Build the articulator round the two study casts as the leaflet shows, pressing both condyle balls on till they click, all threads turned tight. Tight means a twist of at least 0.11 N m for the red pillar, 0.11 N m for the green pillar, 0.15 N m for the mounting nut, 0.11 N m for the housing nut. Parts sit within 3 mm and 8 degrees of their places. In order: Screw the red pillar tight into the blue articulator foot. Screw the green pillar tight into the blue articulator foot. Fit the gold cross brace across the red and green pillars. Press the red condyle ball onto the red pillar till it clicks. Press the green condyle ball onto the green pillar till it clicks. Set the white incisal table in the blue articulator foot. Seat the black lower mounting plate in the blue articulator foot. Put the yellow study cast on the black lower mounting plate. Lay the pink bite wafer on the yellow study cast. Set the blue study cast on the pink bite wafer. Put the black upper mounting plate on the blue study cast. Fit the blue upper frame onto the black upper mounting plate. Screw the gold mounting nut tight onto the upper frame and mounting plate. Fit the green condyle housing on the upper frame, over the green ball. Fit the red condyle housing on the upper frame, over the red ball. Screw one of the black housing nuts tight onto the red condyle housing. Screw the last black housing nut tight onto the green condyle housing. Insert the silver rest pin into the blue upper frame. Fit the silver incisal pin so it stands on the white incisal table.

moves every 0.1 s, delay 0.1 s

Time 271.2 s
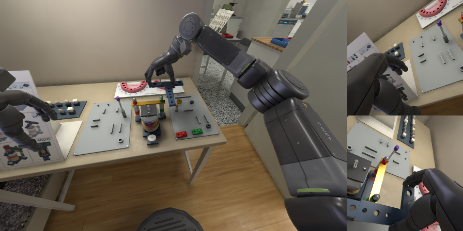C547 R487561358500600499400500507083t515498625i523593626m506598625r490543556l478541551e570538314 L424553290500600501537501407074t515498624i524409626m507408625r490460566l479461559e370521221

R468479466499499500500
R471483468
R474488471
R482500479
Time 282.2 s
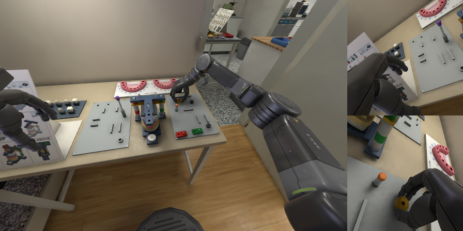C547 R511595375500600500400500505022t515527624i524563626m506565625r490540564l479539557e577554313 L424553290500600501537501407074t515498624i524409626m507408625r490460566l479461559e370521221

Rt501510497l500500498
Rt501511497r500500497l500500498
Ri499494498l500500498
Rr500501497l500501498
R501495499l500501498
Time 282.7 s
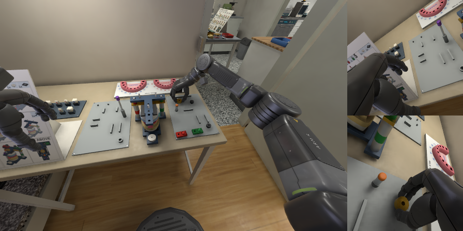C547 R511595375500600500400500505022t515527624i524563626m506564625r490540560l479539554e577554313 L424553290500600501537501407074t515498624i524409626m507408625r490460566l479461559e370521221

R501486499
R501474499r500501498l500501498
R500463499
R500454498500498500500
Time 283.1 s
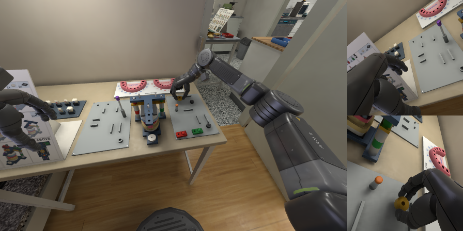C547 R511588374500600500400500505022t515527624i524563625m506564625r490542557l478541552e577552313 L424553290500600500537501407074t515498624i524409626m507408625r490460566l479461559e370521221

R500446498500495500500t501513497i499493498m500494498r499501499l500501499e486470503
R496444493500493500500t501514497i499492498e485468502
R489447483500493500500e489470501
R481458471500493500500e495483500
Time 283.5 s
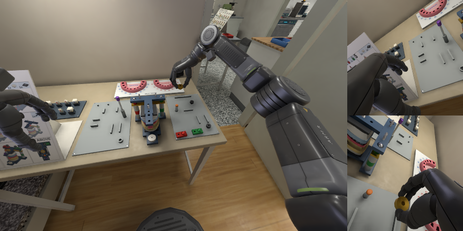C547 R510571374500600500400500499021t515527624i524563625m506564625r490542556l478542551e574542314 L424553290500600501537501407074t515498624i524409626m507408625r490460566l479461559e370521221

R473471461500493500500t501514496e501491499
R468482454500493500500e503496499
R467488452499493500500
R467488451499493500500
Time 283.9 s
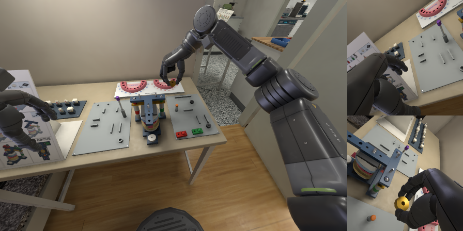C547 R499558358500600501401500489021t515527624i524562626m506564625r490543556l478542551e574537313 L424553290500600500537500407074t515498624i524409626m507408625r490460566l479461559e370521221

R468488453500493500500
R469489455500493500500
R472491458500494501500e489494502
R476496464499495501500e491496501
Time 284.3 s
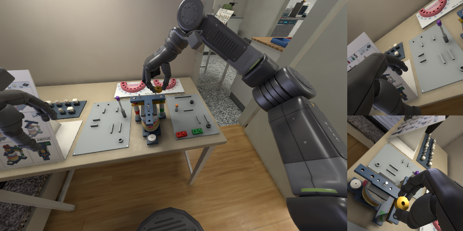C547 R486554340501600501402501479021t515527624i524563626m506564625r490543556l478542551e572536314 L424553290500600501537501407074t515498624i524409626m507408625r490460566l479461559e371521221

R481502471499496501500
R488508480500497500500
R495513490500498500500
R499511497
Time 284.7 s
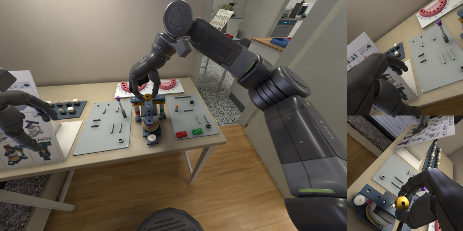C546 R479555330500600500403500475021t515527624i524563626m506564625r490543556l478542551e569536314 L424553290500600501537501407074t515498624i524409626m507408625r490460566l479461559e371521221

R501506500
hold
hold
hold
hold
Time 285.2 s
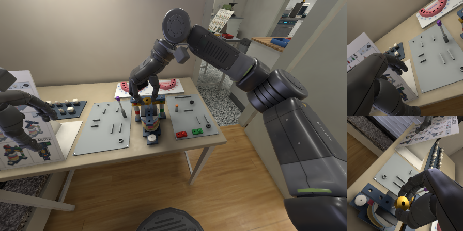C547 R479559329500600500404500474021t515527624i524563626m506564625r490543556l478542551e569538315 L424553290500600501537501407074t515498624i524409626m507408625r490460566l479461559e371521221

hold
R502499499
hold
R502499499
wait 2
R501500499
R501502499
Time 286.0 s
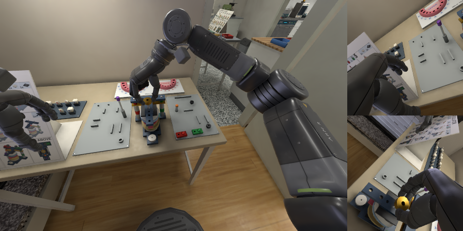C547 R479559329500600500404500474021t515527624i524563626m506564625r490543556l478542551e569538315 L424553290500600501537501407074t515498624i524409626m507408625r490460566l479461559e371521221

R501504499
R501505499
R502505499
R502505499
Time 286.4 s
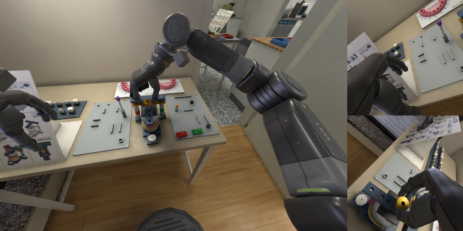C547 R479561329500600500404500474021t515527624i524563626m506564625r490543556l478542551e570539315 L424553290500600501537501407074t515498624i524409626m507408625r490460566l479461559e371521221

R501505499
R501505499
R501504499
hold
